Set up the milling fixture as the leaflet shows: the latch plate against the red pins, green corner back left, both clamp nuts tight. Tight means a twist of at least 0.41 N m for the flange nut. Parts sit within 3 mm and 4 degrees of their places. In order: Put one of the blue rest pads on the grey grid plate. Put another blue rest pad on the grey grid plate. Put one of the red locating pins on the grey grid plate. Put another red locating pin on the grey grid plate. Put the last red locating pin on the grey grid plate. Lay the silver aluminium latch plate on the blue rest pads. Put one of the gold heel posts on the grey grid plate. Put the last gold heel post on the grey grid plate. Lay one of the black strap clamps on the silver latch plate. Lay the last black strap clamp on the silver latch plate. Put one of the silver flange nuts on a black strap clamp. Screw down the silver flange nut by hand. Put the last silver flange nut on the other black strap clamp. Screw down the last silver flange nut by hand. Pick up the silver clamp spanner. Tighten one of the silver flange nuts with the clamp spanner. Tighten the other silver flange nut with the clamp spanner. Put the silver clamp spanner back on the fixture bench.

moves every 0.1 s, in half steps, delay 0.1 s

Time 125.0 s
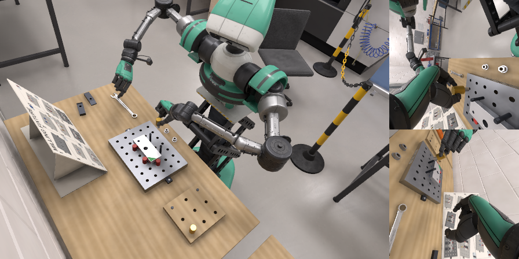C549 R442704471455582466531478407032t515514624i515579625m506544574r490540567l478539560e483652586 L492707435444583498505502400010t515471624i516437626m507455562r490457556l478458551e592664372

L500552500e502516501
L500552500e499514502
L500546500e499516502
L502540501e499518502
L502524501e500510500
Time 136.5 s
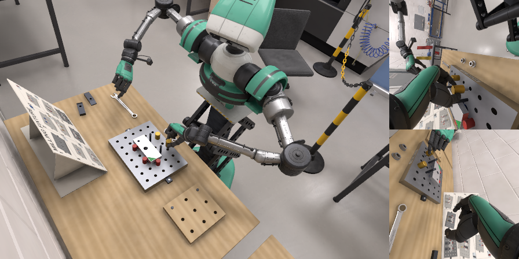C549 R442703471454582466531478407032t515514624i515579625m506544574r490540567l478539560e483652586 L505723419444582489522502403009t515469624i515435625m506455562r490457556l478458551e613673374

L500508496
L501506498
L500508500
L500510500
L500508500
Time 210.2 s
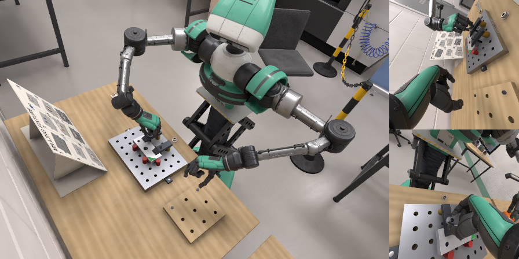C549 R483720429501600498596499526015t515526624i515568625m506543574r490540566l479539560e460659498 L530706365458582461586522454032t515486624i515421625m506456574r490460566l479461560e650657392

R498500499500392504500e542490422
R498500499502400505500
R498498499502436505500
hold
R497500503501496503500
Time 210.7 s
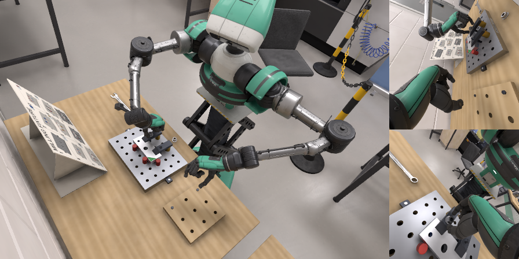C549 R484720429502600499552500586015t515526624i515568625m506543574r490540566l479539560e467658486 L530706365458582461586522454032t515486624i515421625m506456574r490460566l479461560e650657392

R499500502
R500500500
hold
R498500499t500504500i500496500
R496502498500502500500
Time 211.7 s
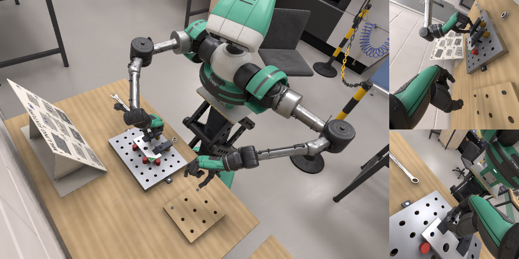C549 R483720429500600499558500581006t515532624i515562625m506543574r490540566l479539560e467659487 L530706365458582461586522454032t515486624i515421625m506456574r490460566l479461560e650657392

R500500500500578500500t501503499i501496499
R500500500500598500500t502510496i502489496m500500498r500500498l500500498e463502567
R499500502499606497500t503517494i503482493m501500497r500500497
R499498502499608497500t503519494i503481493l501500497e463496593
R500498500499608497500t503518494m500500497r500500497
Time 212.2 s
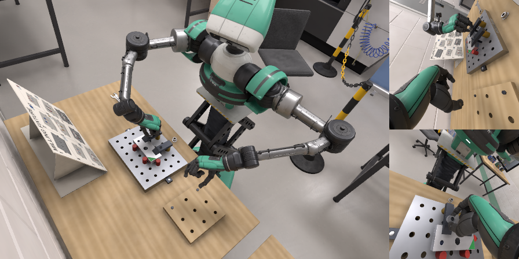C549 R483721428500600499599500516004t514533624i516560625m506543572r490540564l479539558e458659504 L530706365458582461586522454032t515486624i515421625m506456574r490460566l479461560e650657392

R500500500501608498500m500500497r500500497l501501497e477484595
R500500500498608499500m500500497
R500500500498602499500m500500497r500500497l500500498e492466576
R500500500499592497500t504519493m500500497r500501497l500500498
R500502500498584499500e507436534
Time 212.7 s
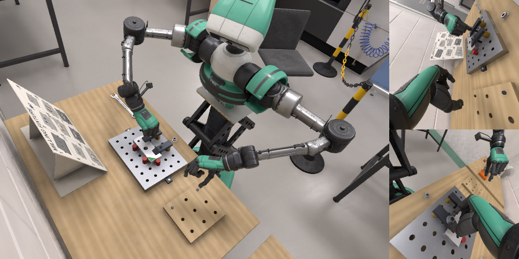C549 R482721428500600500569500428004t514533624i517560625m507544567r490540560l479540554e455652525 L530706366458582461586522454032t515486624i515421625m506456574r490460566l479461560e650657392

R500502500500574500500m500500497r500501498l500501498
R500502500500564500500
R501502498500560500500e511458494
R501502498500560500500t505519494i502483494m500501498r500501499l500501499
R498502499500564500500
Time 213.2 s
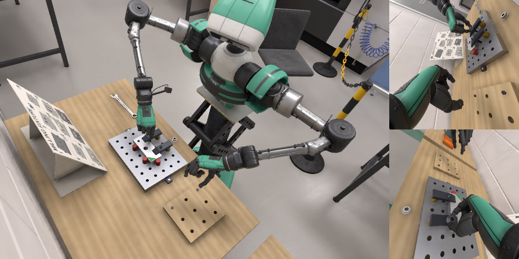C549 R482721428500600499512499401004t513533624i517559625m507544564r490541557l478541552e457638526 L530706366458582461586522454032t515486624i515421625m506456574r490460566l479461560e650657392

R498502499500568500500
R499502497500574500500t505519493r500501499
R499504497502590501500e502510446
R497504497502602501500
R496502498502606501500e516502411
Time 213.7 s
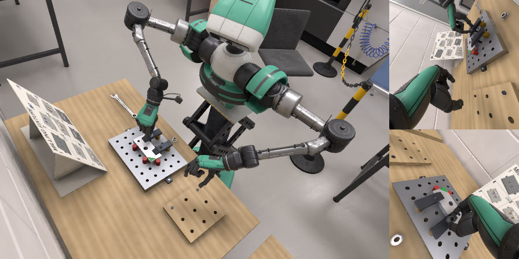C549 R482721429501600499444500417005t515532624i517559625m507545563r490542556l478542551e458640517 L530706366458582461586521454032t515486624i515421625m506456574r490460566l479461560e650658392

R498502499502608501500t505520493i502485494
R499502497502610501500
R499502497502608501500e530522408
R499500497502608501500
R499500497504596502500
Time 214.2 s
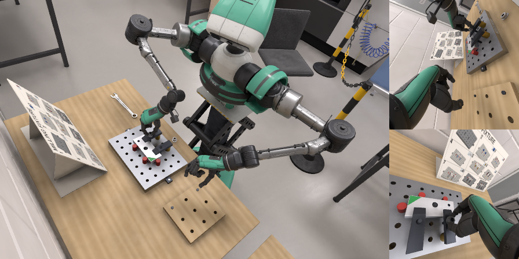C549 R482721429501600498400501501005t514532624i516558625m507545563r490542556l478542551e464644494 L530706366458582461586522454032t515486624i515421625m506456574r490460566l479461560e650658392

R499500497504556500500e519512463
Rt508521493i502486494r499501500
hold
hold
R500496496500496500500t504514496i501490497
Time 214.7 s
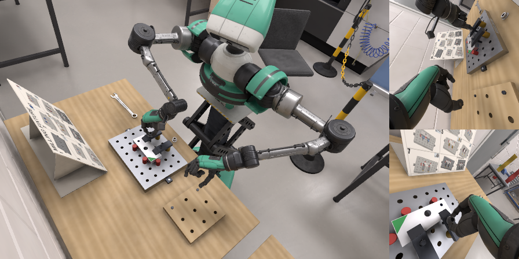C549 R483721429500600499406501535005t515532624i516559625m507545563r490543556l478542551e467645490 L530706366458582461586522454032t515486624i515421625m506456574r490460566l479461560e650657392

R502494496500492500500t500503499i501497499
R502494496500480500500t499499500i501500500
R500496496500462500500t499497500i500500499
R499498497499436502500i500501500
R500498500499412502500t500497500i500501500e476478557
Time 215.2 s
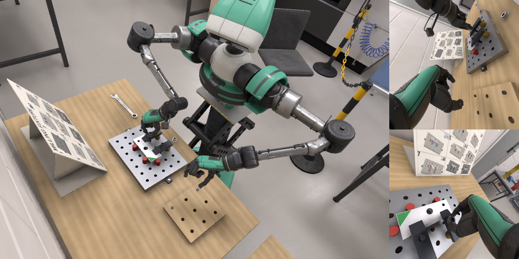C549 R483720428501600499402501520007t514531624i516561625m507545563r490543556l478542551e466644492 L530706365458582461586522454032t515486624i515421625m506456574r490460566l479461560e650657392

R502498501500402500500t500495500i500505500m500500502r500500502l500500501
R500500500500400500500t500496500i499505500m500499507r501497504l500500503e471488584
R500502500499400502500t501498500m500499505r500498504l500499504
R500500500499398502500m500500505r500497504l501498506e480496589
R500500500500398500500i500501500m500501504r500498503l501498504
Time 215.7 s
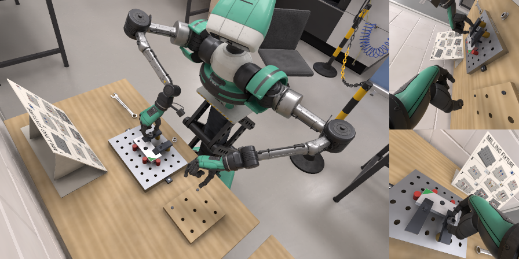C549 R483720428500600500428500431015t514526624i515567625m507543568r490541560l478541555e458640515 L530706366458582461586522454032t515486624i515421625m506456574r490460566l479461560e650657392

R499500502498402499500r500498503l501499503e493498569
R501500503498414499500r500500502
R501498503498428499500m499500502r500500502l500500501e507472523
R500500500498436499500l500500501
R499498497498438499500m500500502r500501501e499504508
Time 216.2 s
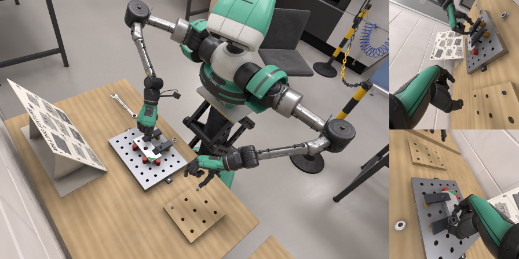C549 R483721428500600500500500400015t515526624i515568625m506544572r490539564l478539559e458636525 L530706366458582461586522454032t515486624i515421625m506456574r490460566l479461560e650657392

R499496497498440499500r500501501e484554517
R500498500498442499500m500500501r500501501e479584517
R499498502500432500500e483594503
R498500504500418500500
R499498502500406500500
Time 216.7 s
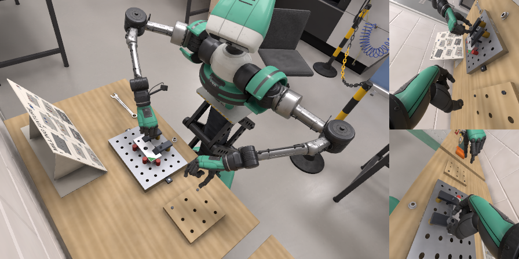C549 R483720428500600499556500417015t515526624i515568625m506544574r490540565l478539559e454654526 L530706366458582461586522454032t515486624i515421625m506456574r490460566l479461560e650657392

R502502501500400500500
R500498500499400502500
R500500500499400502500e516516415
R502500501500418500500
R500498500500456500500
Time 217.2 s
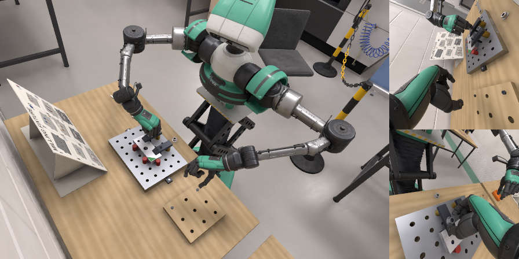C549 R483720429500600499599499484015t515526624i515568625m506544574r490540566l478539559e456661511 L530706365458582461586522454032t515486624i515421625m506456574r490460566l479461560e650657392

R499500502501486503500
R499500502
hold
R498500499t500504500i500496500
R496504498500504500500
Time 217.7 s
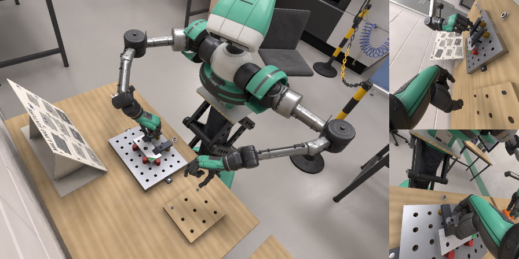C549 R483720429500600499600500504015t515526624i515568625m506544574r490540566l478539559e458662506 L530706366458582461586522454032t515486624i515421625m506456574r490460566l479461560e650657392

R496504498500506500500i500496500
R497502501500508500500t500503500i500496500
R499500502500514500500t500503500i500496500
R500500500500524500500t500503500i500496500
R500500500500544500500t500503500i500495500e489490539
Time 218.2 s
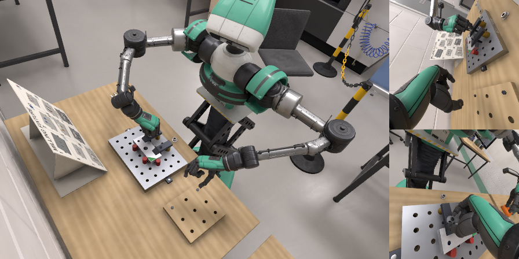C549 R483721429500600499600500494007t515531624i516562626m506544574r490540566l478539559e457662509 L530706366458582461586522454032t515486624i515421625m506456574r490460566l479461560e650657392

R500500500500574500500t500501499i500497499
R499500502500596500500t501509497i501491497m500500499r500500499l501500499e486480584
R497502501501606498500t503517495i503484494m500500497r500500497l501500497
R498500499499600497500t503519494i503481493e498458563
R498500499498586499500m500500497r500500497e503444537
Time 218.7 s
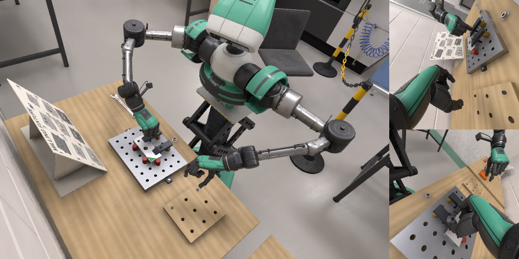C549 R482721428500600500568500427004t515533624i516560625m506544572r490540564l479539558e454656526 L530706366458582461586522454032t515486624i515421625m506456574r490460566l479461560e650657392

R498502499500576500500t503519494i503481493m500500497r500500497l500500498
R498502499500570500500m500500497l501500498e503470517
R498502499500570500500m500500497r500500497l500501498e500506511
R497502501500570500500m500500497r500501497l500501498e495538511
R496502498498560499500e496546500
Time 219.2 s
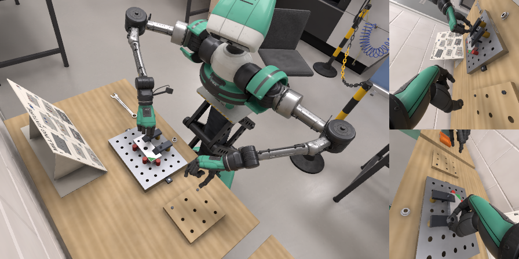C549 R483721428500600500506500400004t513533624i516559625m506545568r490540560l479540554e454652530 L530706366458582461586522454032t515486624i515421625m506456574r490460566l479461560e650657392

R495502498500534500500t506520493m500500497r500501498l500501498
hold
hold
Rt508520493i503484493m500500498r500501499l500501498
Rt505512497i502490497m500500499l500500499
R496500500t501502500i500498500m500500501r500500501l500500501
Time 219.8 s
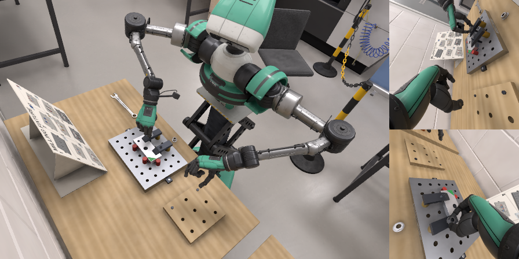C549 R482721428500600499486499401005t512532624i516558625m506545564r490541557l478542551e454655530 L530706366458582461586522454032t515486624i515421625m506456574r490460566l479461560e650657392

R496500500500502500500t499499500i499501500m500500501r500499501
Rt499499500i499501500l500500501
R498490499500500500500t500498499i500501499
R500468500t500498500i500502500
R507456503500496500500t501493500i499508500m500500502r500500502l501499502
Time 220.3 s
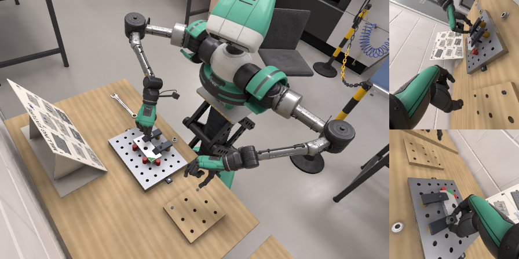C549 R482719428500600499485499401009t511529624i516561625m506545565r490541558l478541552e454654531 L530706365458582461586522454032t515486624i515421625m506456574r490460566l479461560e650657392

R524472511500490500500t502491500i499512500r500500504l501499503
R535494514502480501500t503493500m500498505l500500503
R534504511502470501500m500499504l500499504
R531508509502464501500m500500506r500500502l500498503
R532512512500462500500m500500505l501499503
